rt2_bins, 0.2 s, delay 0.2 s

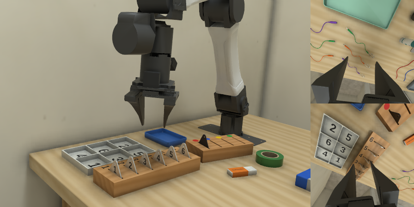R 406 -257 107, 4 0 -100, -64 77 -3, 43. L 398 292 122, -1 1 -100, -6 100 1, 75. Camera 881 256 311, -66 -71 -23, -74 67 4

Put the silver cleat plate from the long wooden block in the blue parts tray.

0 129 133 126 128 130 156 147 128 128 128 128 128 128 0
